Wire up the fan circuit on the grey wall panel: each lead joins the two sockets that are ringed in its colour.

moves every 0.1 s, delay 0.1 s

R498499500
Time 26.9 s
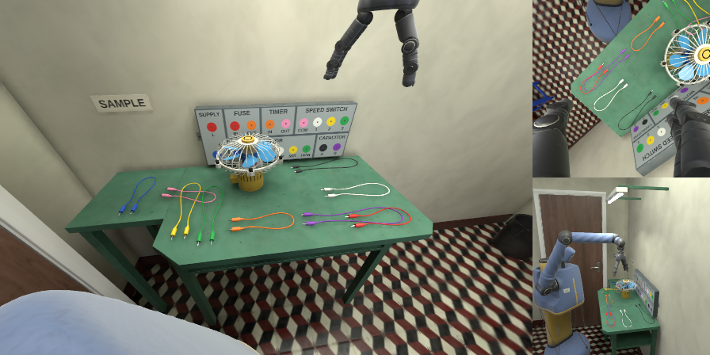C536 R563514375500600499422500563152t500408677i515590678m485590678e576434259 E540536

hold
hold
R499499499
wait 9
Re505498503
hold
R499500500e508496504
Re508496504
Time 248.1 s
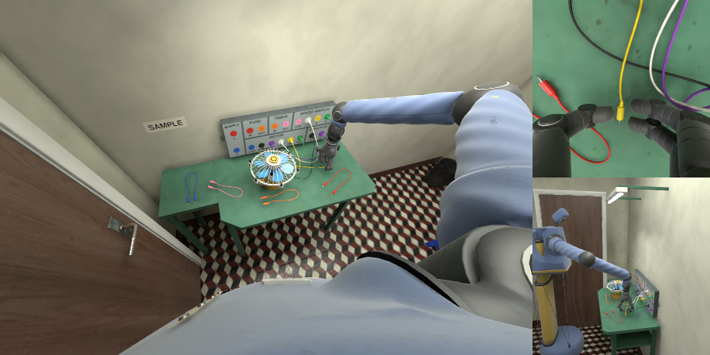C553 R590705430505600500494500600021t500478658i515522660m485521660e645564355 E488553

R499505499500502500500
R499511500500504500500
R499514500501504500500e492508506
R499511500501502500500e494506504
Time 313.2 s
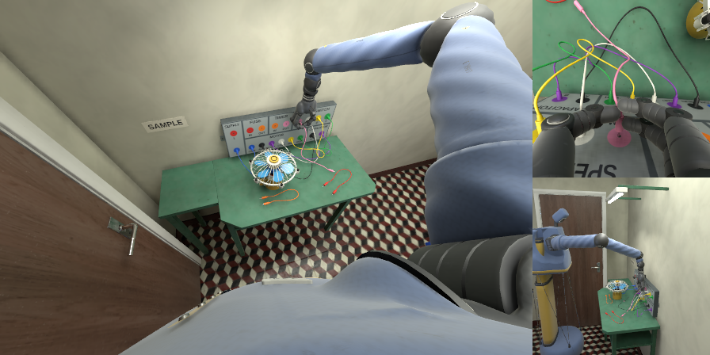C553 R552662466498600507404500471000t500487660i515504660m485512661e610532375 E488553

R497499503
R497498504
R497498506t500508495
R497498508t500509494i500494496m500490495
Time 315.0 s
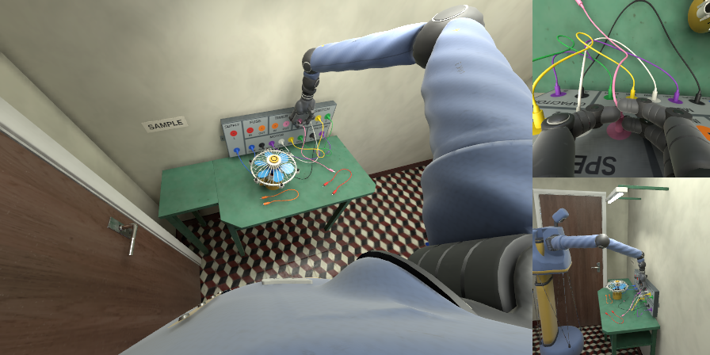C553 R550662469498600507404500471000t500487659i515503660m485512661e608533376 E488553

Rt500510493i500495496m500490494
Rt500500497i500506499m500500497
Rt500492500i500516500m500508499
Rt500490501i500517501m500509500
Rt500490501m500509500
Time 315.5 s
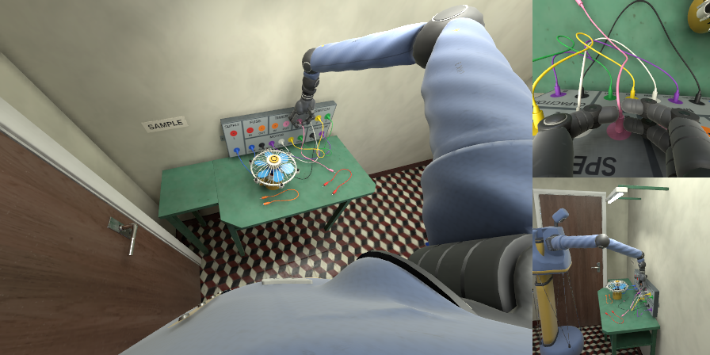C553 R550662469498600507404500471014t500481659i515516659m485518660e608533376 E488553

Rt500496500i500505501m500504500
Rt500500499m500501500
hold
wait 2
R500491497
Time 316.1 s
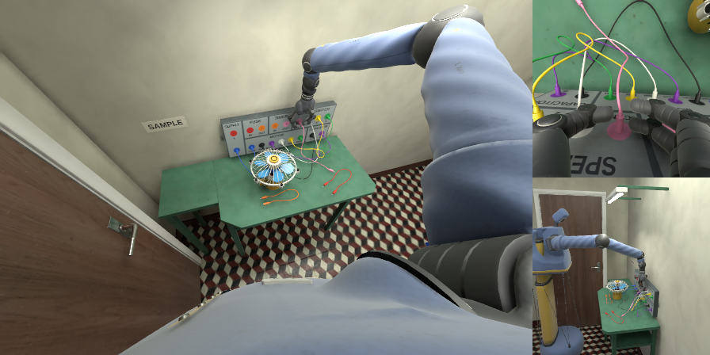C553 R550662469498600507404500471021t500478658i515521660m485522660e608533376 E488553

R502483494500502500500
R508484487500509501500
R514492479500518502500
R522500473499528503500
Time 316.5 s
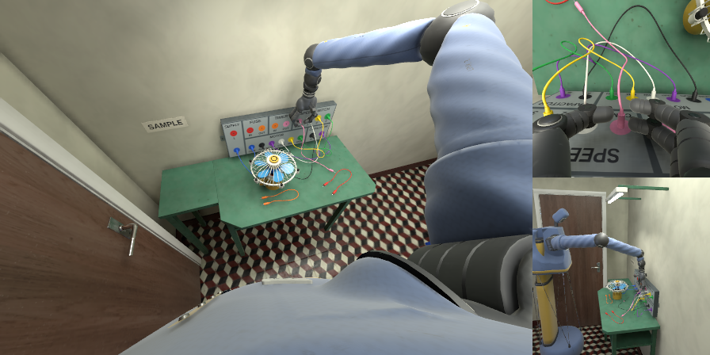C553 R553658465497600507402499480021t500478658i515521660m485521660e616532373 E488553

R527507468499534503500e537513483
R528513466499538503500e538516481
R527516466500539503500e537519480
R527521466500540503500e536523479
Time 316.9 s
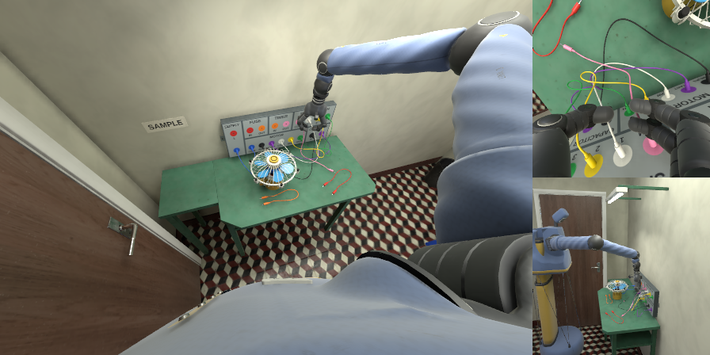C553 R563661454497600508403495524021t500478658i515521660m485521660e628535367 E488553

R526524467500540502500e530522481
R525528470499541501500e523523485
R523529474499540500500e516524489
R523532478498540500500e510523493
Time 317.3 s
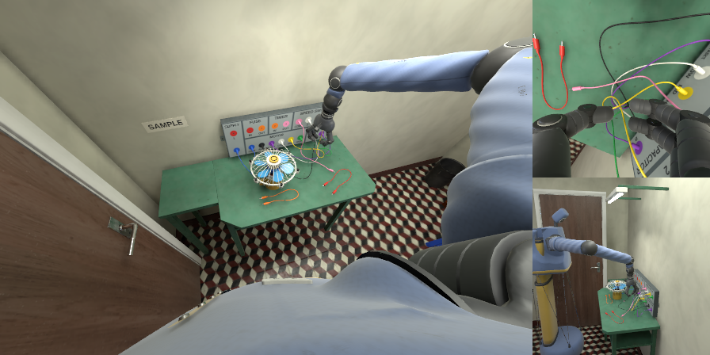C553 R576674440500600509439493579021t500478658i515521660m485521660e644546357 E488553

R522534480498540500500e506523496
R522534483498540500500e504524497
R522535483497540500500e504524495
R522533484498539500500e504523495
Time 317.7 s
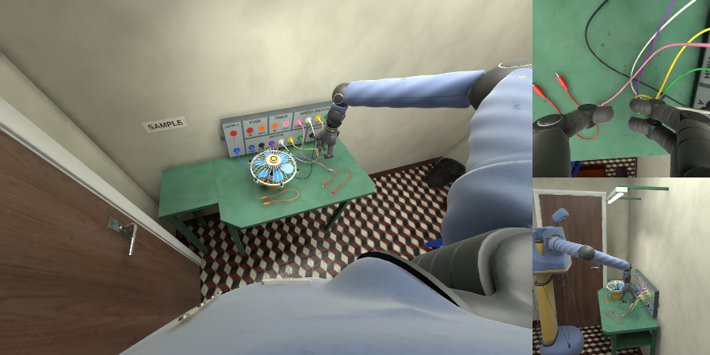C553 R585686433504600505486495599021t500478658i515521660m485521660e646553355 E488553

R521531485498537500500
R517527487498531501500
R512519491499524501500
R508512494500515500500
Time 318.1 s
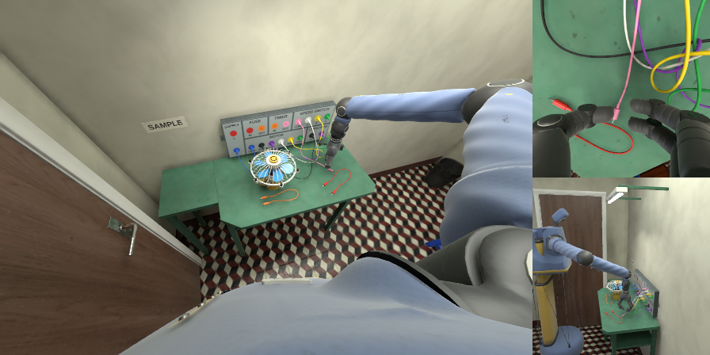C553 R593701428504600499539499592021t500478658i515521660m485521660e648562353 E488553

R504506496500509500500
R501501497
R500499498
hold
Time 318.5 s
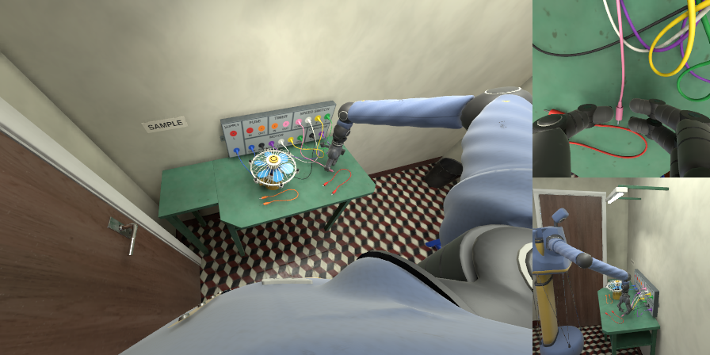C553 R596705426504600497553500585021t500478658i515521660m485521660e649565351 E488553

hold
hold
R499505498500501500500
R499512497
R500514498500501500500e494507504
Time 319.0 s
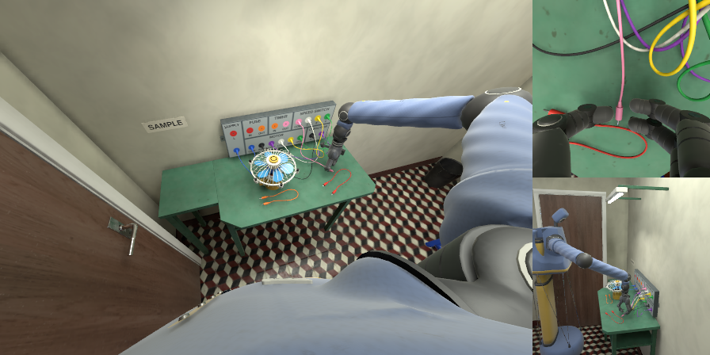C553 R596707426504600497554500584021t500478658i515521660m485521660e649567352 E488553

R500511499
R500507499
R499504498
R499501499
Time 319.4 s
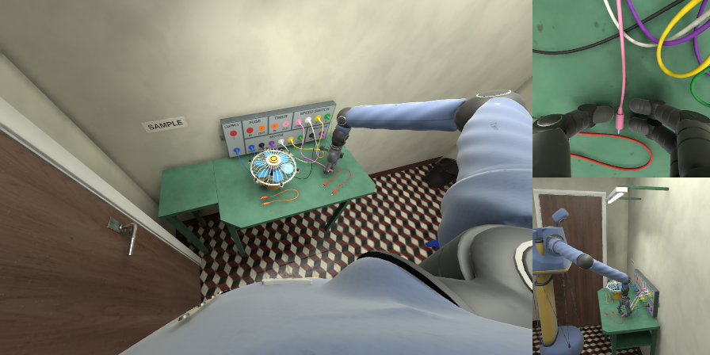C553 R596712426504600497554501584021t500478658i515521660m485521660e648568352 E488553

hold
hold
Rt500505500i500495500m500495500
hold
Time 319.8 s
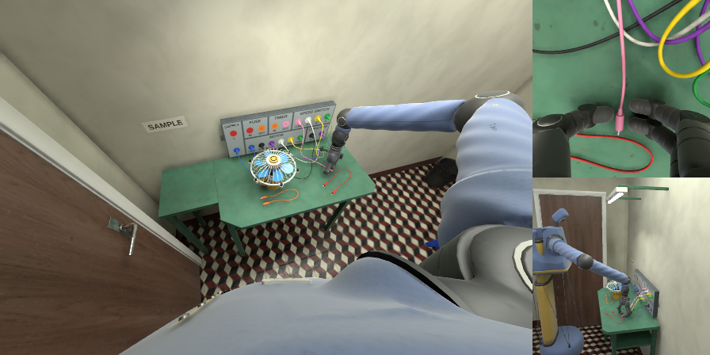C553 R596712426504600497554500584021t500478658i515521660m485521660e648568353 E488553

Rt500505500i500495500m500495500
Rt500503500i500495500m500495500
Rt500503500i500496500m500495500
Rt500503500i500496500m500495500
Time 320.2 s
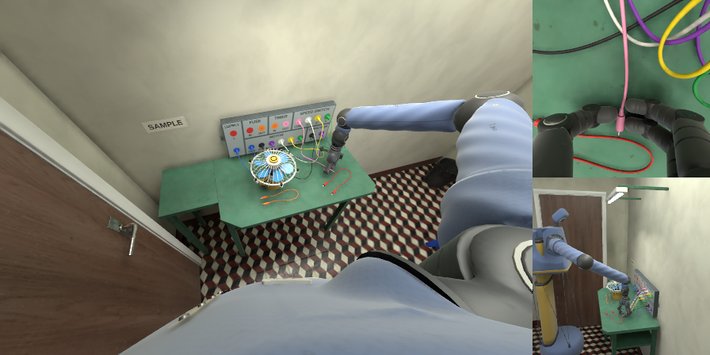C553 R596712426504600497554500584008t500484659i515514660m485514660e648568353 E488553

Rt500498500i500496501m500500499
Ri500495500m500501499
Ri500495500
Ri500495500
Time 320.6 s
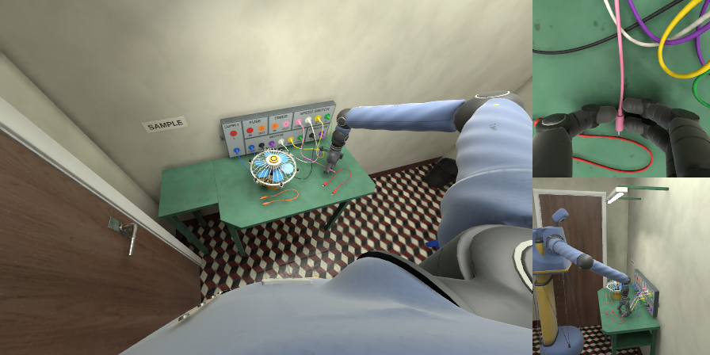C553 R596712426504600497554500584008t500482659i515509660m485515660e648568353 E488553

Ri500495500
Ri500495500
Rt500504498i500499499m500498499
Rt500509496i500496497m500494498
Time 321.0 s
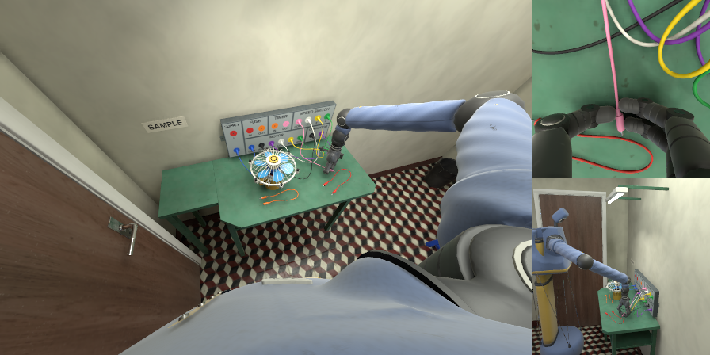C553 R596712426504600497554500584006t500482659i515505660m485515660e648568353 E488553

Rt500514493i500492494m500490495
Rt500510495i500494496m500492496
Rt500505498i500497498m500495498
Rt500506497i500496498m500493497
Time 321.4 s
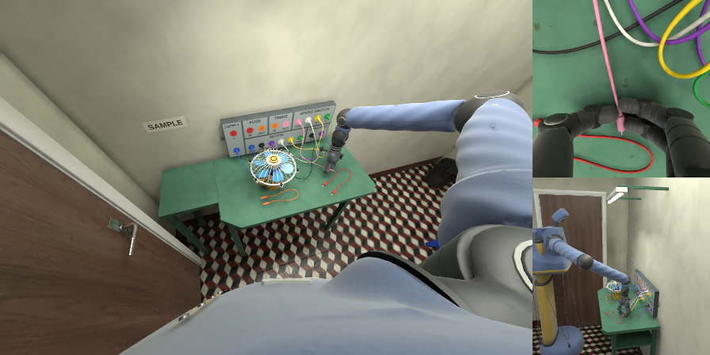C553 R596712426504600497554500584002t500485658i515505659m485514660e648568353 E488553

Rt500508496i500495497m500492497
Rt500507496m500493497
Rt500506497i500496498m500494498
Rt500507496i500495497m500493497
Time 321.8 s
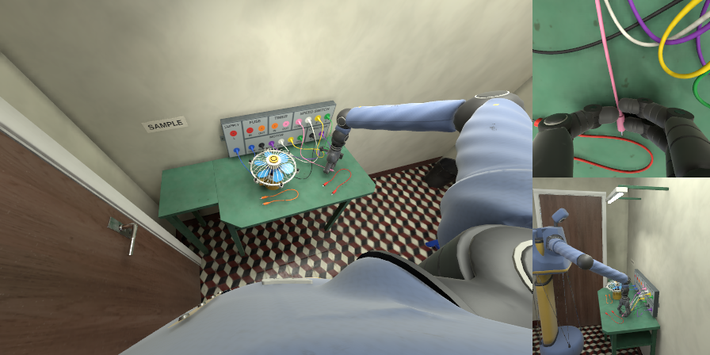C553 R596712426504600497554500584002t500485658i515505659m485514660e648568353 E488553

R499499499t500509496i500494497m500491497
Rt500505497i500496498m500494497
Rt500507497i500495498m500493497
Rt500508496i500494497m500492497
